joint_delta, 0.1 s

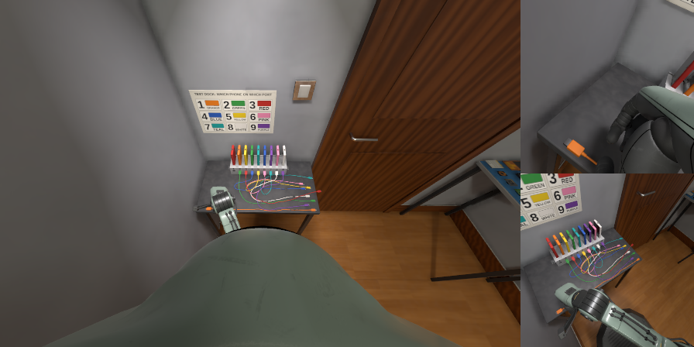R joints -26 -5 115 2 -74 21, 474 238 831, -11 22 -97, 98 17 -7, 10, tips 22 36 128, 24 77 130, 8 52 89, -13 48 80. Torso joints 674. Base. Camera 102 2 1644, 58 1 -82, 2 -100 0

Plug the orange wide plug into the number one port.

R484502473495528512501t500500500i500500500m500500500r500500500
